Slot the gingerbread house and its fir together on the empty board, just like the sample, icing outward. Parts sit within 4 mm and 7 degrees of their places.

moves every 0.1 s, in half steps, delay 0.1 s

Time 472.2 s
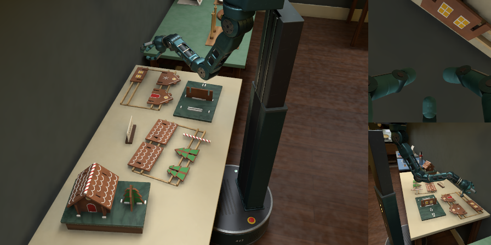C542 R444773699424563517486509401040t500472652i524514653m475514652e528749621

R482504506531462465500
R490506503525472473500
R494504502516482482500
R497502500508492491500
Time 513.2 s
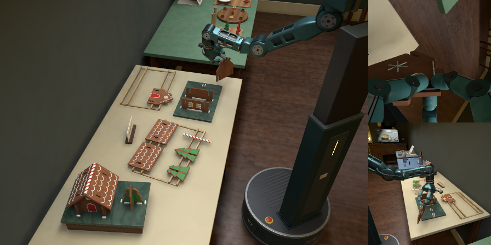C542 R551773684562569537572431507007t500489650i510506651m489507651e591724635

R498500501500498500500t499502499i493501497m511492493 B564502537
Rt499502499i493501497m512492493 B560502534
Rt499502499i493501497m511492493 B554502530
Rt499502499i493501497m511492493 B546501525
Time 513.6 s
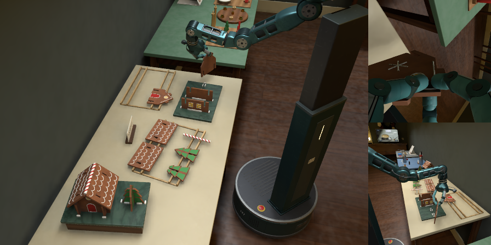C542 R528773696557569544571431515007t500489650i510506651m488507651e573724651

Rt499502499i493502497m511492493 B536501520
R505496496t499502499i493502497m511492493 B526501515
R506496498t499502499i493502497m511492493 B514500508
Rt499502499i492502498m511492493
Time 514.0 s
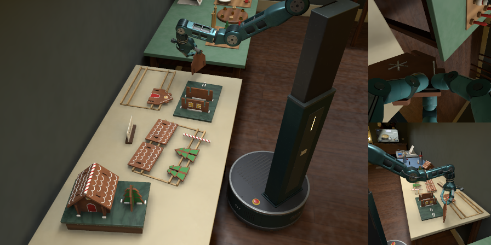C542 R516773701555569547570431519007t500489650i510506650m488507651e562724660

Rt499502499i492502498m511492493
Rt499502499i492502498m511492493
Rt499502499i492502497m511492493
Rt499502499i492502497m511492493
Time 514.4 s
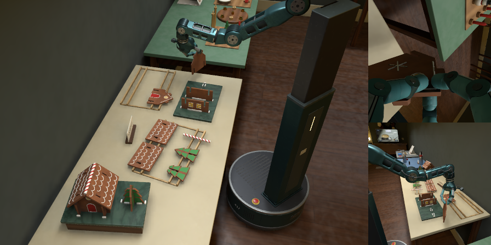C542 R517772701554569548570432519007t500489650i510506651m488507651e561725661

Rt499502499i492502497m511492493
Rt499502499i493502497m511492493
Rt499502499i493502497m511492493
Rt499502499i493502497m511492493
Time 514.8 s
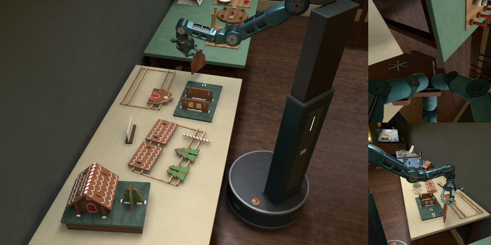C542 R516773701555569547570431519007t500489650i510506651m488507651e561725661

Rt499502499i492502498m511492493
R495498494t499502499i492502498m511492493
R487492480501496502500t499502499i492502498m511492493
R475482456502492503500t499502499i492502497m511492493
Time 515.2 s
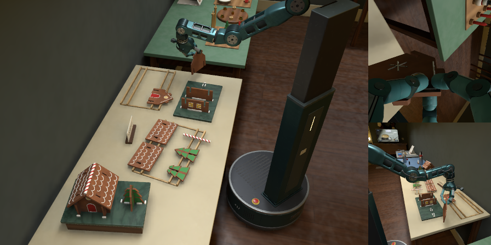C542 R516772700554569548570432519007t500489650i510506651m488507651e561724661

R466470428504488505500t499502499i492502497m511492493
R458462405505484509500t499502499i492502497m511492493
R460460394505482509500t499502499i493502497m511492493
R468462388505482506500t499502499i493502497m511492493
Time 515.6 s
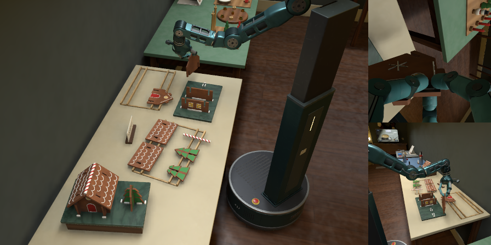C542 R508766684545570555572435525007t500489650i510506651m488507651e559724652

R475462385504484505500t499502499i493502497m511492493
R484468380504482505500t499502499i493502497m511492493
R493474378502482503500t499502499i493502498m511492493
R500486383502480503500t499502499i493502498m511492493
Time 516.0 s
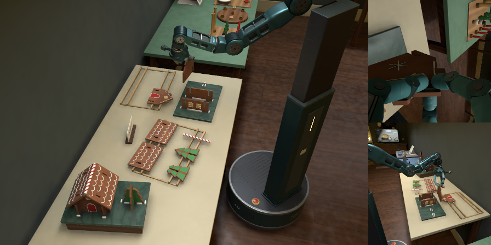C542 R503759659534570562570437532007t500489650i510506650m489507651e558723638

R501502395502480506500t499502499i492502498m511492493
R504518415502482506500t499502499i492502497m511492493
R503526446502486506500t499502499i492502497m511492493
R502522473502490503500t499502499i492502497m511492493
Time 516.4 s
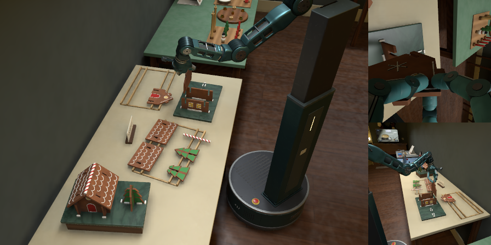C542 R503760638523570568567438541007t500489650i510506651m489507651e562725626

R503512490t499502499i493502497m511492493
Rt499502499i493502497m510492493
Rt499502499i493502498m511492493
Rt499502499i493502498m511492493
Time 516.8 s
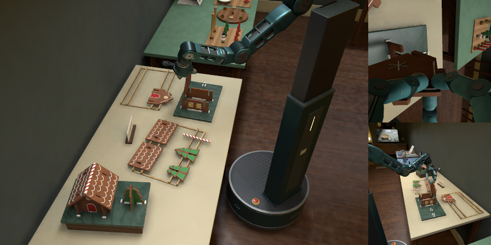C542 R503762636520569569567439542007t500489650i510506650m489507650e564727624

R498502501497502500500t499502499i493502498m511492493
R498508501496504495500t499502499i492502497m511492493
R498514501495504494500t499502499i492502497m511492493
R498520501496504495500t499502499i492502497m511492493
